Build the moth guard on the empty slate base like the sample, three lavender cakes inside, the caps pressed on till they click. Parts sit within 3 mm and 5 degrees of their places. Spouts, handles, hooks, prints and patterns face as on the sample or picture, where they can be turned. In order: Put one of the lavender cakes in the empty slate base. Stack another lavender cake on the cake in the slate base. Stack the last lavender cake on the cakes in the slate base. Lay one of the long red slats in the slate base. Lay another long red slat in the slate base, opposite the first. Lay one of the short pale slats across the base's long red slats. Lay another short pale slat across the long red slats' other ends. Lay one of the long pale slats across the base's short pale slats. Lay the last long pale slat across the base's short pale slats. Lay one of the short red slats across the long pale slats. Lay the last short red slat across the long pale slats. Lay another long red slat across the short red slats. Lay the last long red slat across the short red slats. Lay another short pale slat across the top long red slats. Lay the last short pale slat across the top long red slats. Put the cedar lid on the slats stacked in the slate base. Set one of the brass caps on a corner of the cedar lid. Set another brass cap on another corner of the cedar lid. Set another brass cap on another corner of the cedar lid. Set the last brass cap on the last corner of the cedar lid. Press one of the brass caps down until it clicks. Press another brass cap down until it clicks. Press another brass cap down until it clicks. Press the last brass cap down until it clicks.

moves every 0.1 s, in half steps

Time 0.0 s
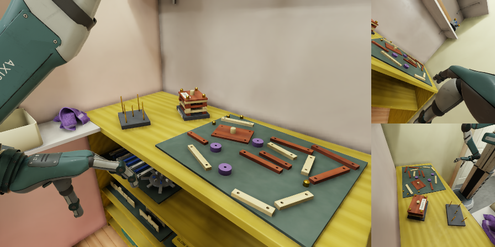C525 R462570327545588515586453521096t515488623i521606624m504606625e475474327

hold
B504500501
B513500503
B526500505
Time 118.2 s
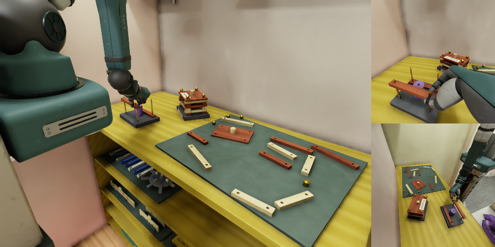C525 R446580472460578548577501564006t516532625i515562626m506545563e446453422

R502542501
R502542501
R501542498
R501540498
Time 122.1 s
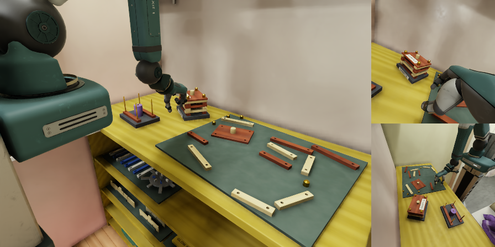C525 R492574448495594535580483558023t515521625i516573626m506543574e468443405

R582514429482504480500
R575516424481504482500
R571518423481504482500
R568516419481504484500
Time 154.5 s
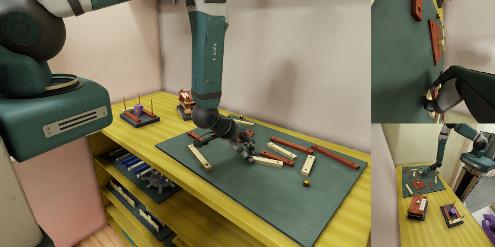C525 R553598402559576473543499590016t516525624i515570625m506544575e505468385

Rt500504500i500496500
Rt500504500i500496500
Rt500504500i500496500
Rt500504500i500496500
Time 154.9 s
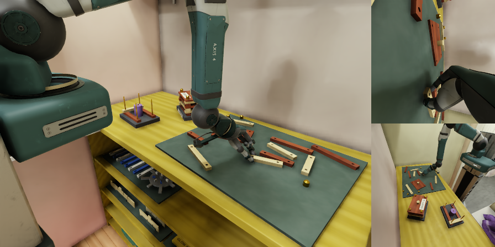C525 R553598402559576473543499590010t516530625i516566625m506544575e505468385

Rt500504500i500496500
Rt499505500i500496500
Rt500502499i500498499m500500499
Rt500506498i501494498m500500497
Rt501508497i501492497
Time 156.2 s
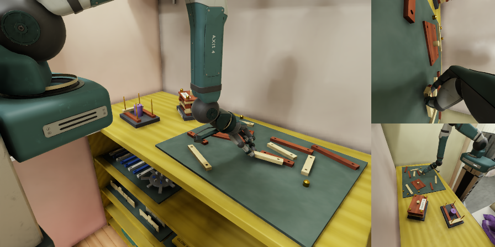C525 R553592402559576473543498590006t515533624i515563625m507544567e503463384

R498450499m500500497
R500468500
R502484501
Rm500501498
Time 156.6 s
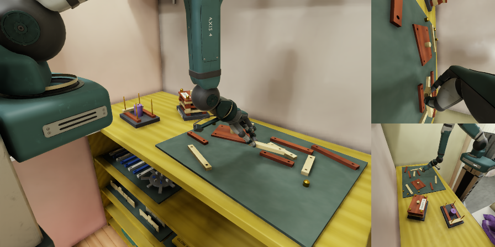C525 R553585402559576473543499590006t515533624i515563625m507544564e499455382

hold
hold
R491498505500498500500
R479492515498494499500
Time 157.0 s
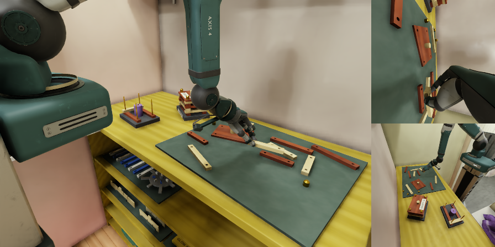C525 R552584403559576474542499591006t515533624i515563625m507545562e499455383

R460486530498490499500
R443480542498486499500
R428476551499480497500
R422472557499478497500
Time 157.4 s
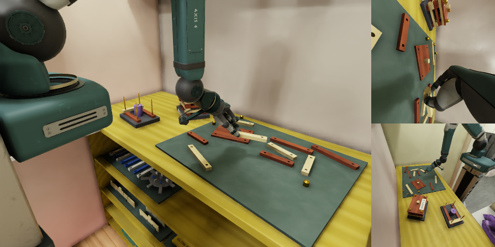C525 R541580410563575479532499595006t515533624i515563625m507545562e493451387

R418470560500476500500
R416470562500476500500
R416472562499474497500
R418472562499472497500
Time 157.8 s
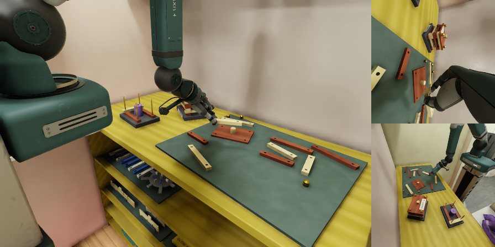C525 R522573424567574492512500599006t515533624i515563625m507545562e483444394

R418472562501472498500
R416470562501472498500
R416470562501472498500
R418472562500472500500
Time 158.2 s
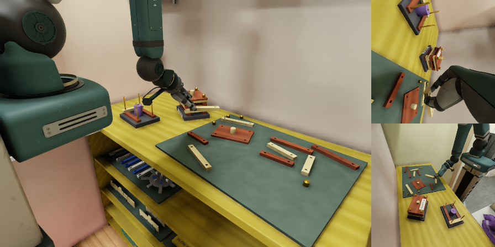C525 R504567437568573506492500600006t515533624i515563625m507545562e470439398

R417472560500472500500
R417472560501472498500
R412476560501472498500
R410482559501470498500
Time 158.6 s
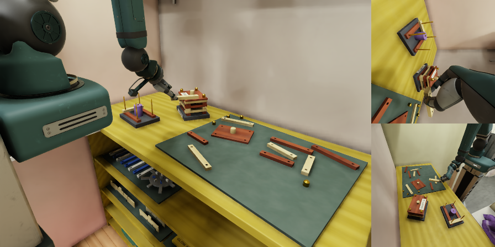C525 R486561449567572520471500596006t515533624i515563625m507545562e458434400

R409490557501470498500
R408494554501472498500
R404498553500472500500
R405498551501472498500
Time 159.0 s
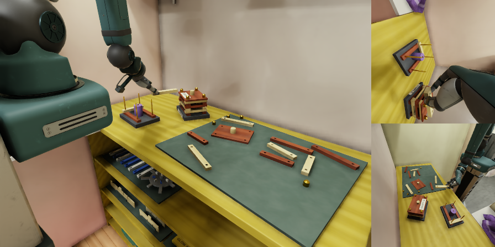C525 R469560459563571532454501589006t515533624i515563625m507545562e448433403

R405500551501472498500
R408504550501474498500
R419516543502478501500
R433530534502482501500
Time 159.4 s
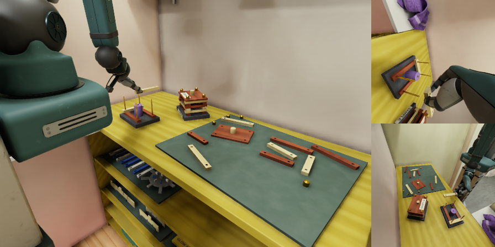C525 R449562470556570544438501578006t515533624i515563625m507545562e439435407

R460542521
R484546509500496500500
R496536500
R498524499
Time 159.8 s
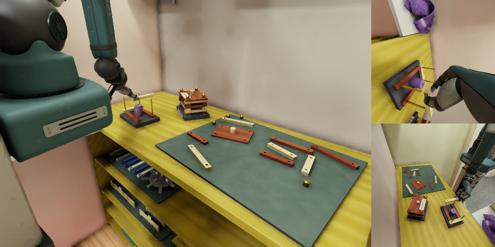C525 R446571472555570546435501576006t515533624i515563625m507545562e437443415

hold
hold
hold
hold
hold
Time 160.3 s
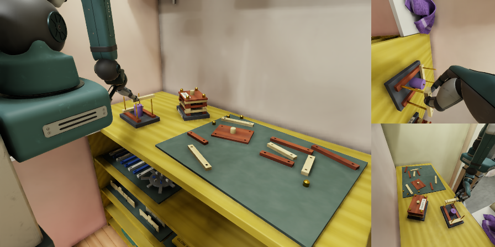C525 R445571472555570546435501576006t515533624i515563625m507545562e437444417

R500504500
R500508500
R499512502501502503500
R499512502
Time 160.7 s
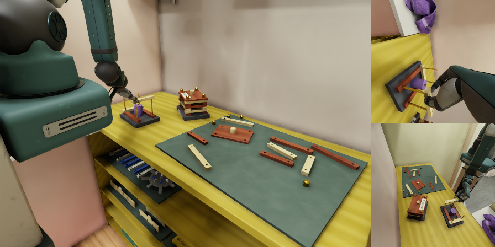C525 R445573472554570546436500577006t515533624i515563625m507545562e437445418

R500512500500500500500
hold
R500502500
hold
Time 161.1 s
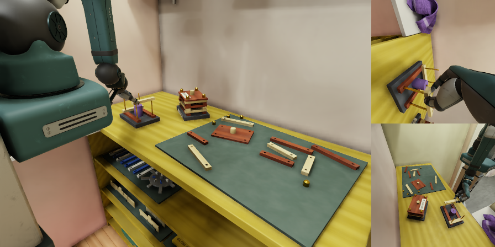C525 R445575472555570546435500576006t515533624i515563625m507545562e437447419

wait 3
R502508501497500501500
R502518501
R502530501497500501500
R500538500
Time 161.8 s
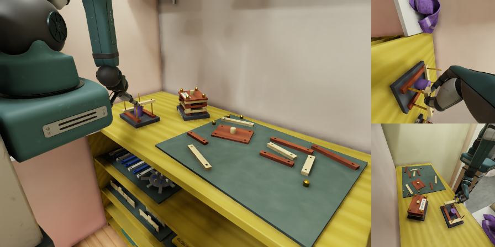C525 R445577472554571545436501577006t515533624i515563625m507545562e437450421

R500542500
R500544500
R500544500500500500500
R500540500
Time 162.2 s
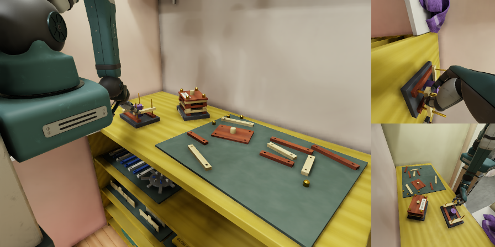C525 R445588472554571544436501577006t515533624i515563625m507545562e438459427

R500530500
R500520500
hold
hold
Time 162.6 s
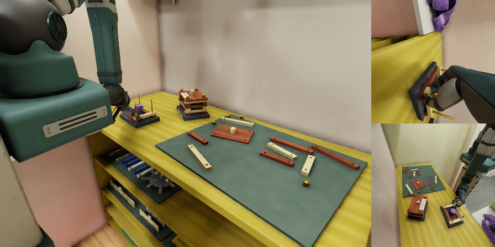C525 R446592472554571544436501577006t516533624i515563625m507545562e438463429

R498500499
hold
hold
hold
Rt501504499i501496499
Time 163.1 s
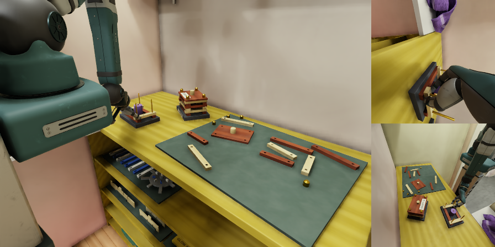C525 R445592472554571544436501577006t516533624i515563625m507545562e438463429

Rt500499500i500499500
Rt500498500i500502500
Rt500496500i500504500
Rt500492500i500508500m500500502
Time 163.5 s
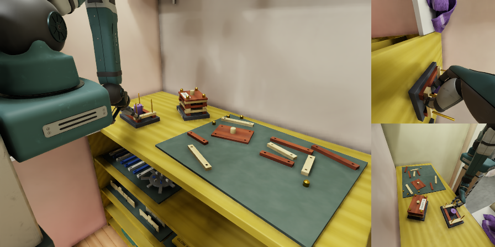C525 R445592472554571544436501577010t516530624i516565625m507545562e438463429

Rm500499506
Ri500504500
Rm500500506
R499500497m499500506
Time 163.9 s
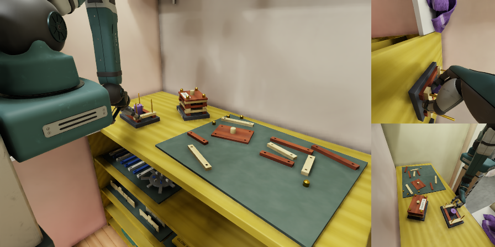C525 R445592472554571544436501577019t515524624i515571625m507544568e438463429

R494500493500498500500
R490492492m500500502
R490476492500498500500m500500502
R495452496
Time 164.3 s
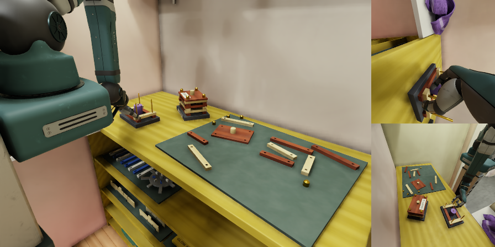C525 R444590471554571545435501576020t515523624i516571625m506544573e437461428

R498428499
R499414497
R494410493500498500500
R500426485498504506500
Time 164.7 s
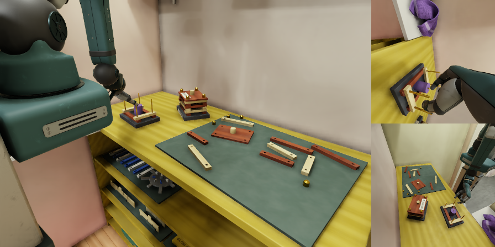C525 R443576470554571545434501576020t515523624i516571625m506544574e436445417

R514454475494516515500
R527480470492524520500t500497500i500502500
R531496469491528522500
R533504470493530523500
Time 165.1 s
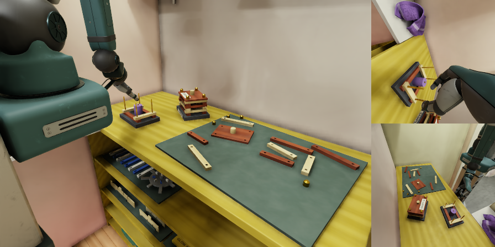C525 R447567464549580534446497584022t515521624i516572625m506544574e438437409

R533506470493530523500
R534508468493530523500
R534508468493530523500
R533510470494530521500
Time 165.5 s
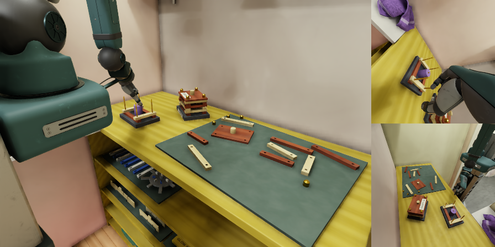C525 R452569458542588521464495593023t515520624i516573625m506544574e443435407

R533512470494532521500
R534512468494532521500
R534512468495532519500
R533514470497532518500
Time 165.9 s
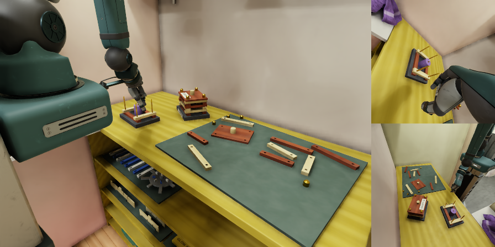C525 R460572450529595507491496599023t515520624i516573625m506544574e447435406

R533514470497532518500
R533514470495532519500
R533514470496534520500
R533514470497534518500
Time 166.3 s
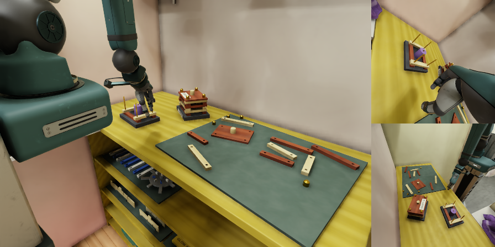C525 R466575444515599499516499599023t515520624i516573625m506544574e453436405

R533514470498534516500
R531514469498534516500
R531514469498534516500
R531514469498534516500
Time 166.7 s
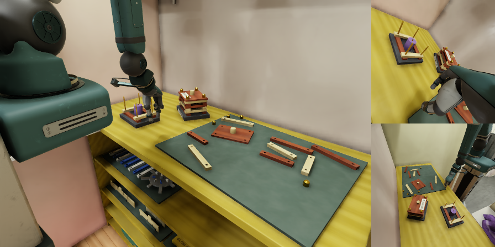C525 R472579437502600495540504592023t515520624i516573625m506544574e459437404

R531514469498534516500
R531512469499534514500
R531512469499534514500
R532514467499534514500
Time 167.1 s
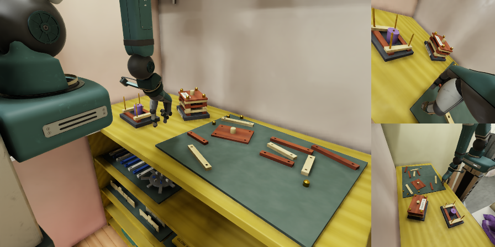C525 R477581432490599495558510580023t515520624i516573625m506544574e465438402

R532514467500536515500
R529514469501536513500
R529514469499534513500
R530514467499534513500
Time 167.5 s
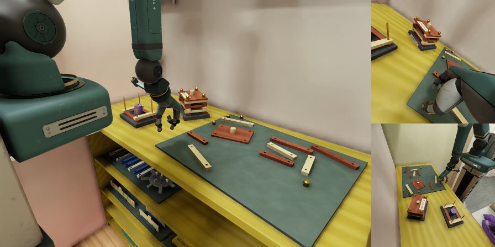C525 R483584425477597500578519560023t515520624i516573625m506544574e471440400

R530514467499536513500
R530514467501536513500
R529514469499536513500
R529514469499536513500
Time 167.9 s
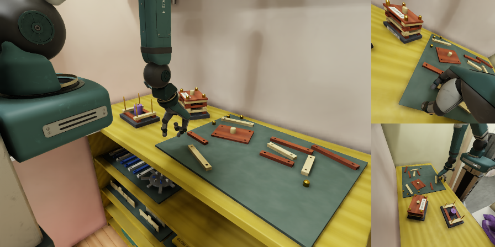C525 R489587419468594507589527538023t515520624i516573625m506544574e477443397

R528512468500534511500
R522510472501528509500
R516508481500520506500
R511504487500512504500
